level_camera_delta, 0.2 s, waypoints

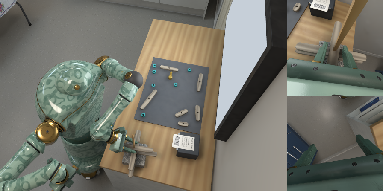R -360 1118 242, 0 100 0, 57 0 82, 110. L -62 1107 414, 76 64 -13, -18 1 -98, 40. Base. Camera 1239, -1 84 55, 100 1 0

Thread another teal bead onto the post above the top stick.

R500499500500500500500 L480490500500500501499 B500499500
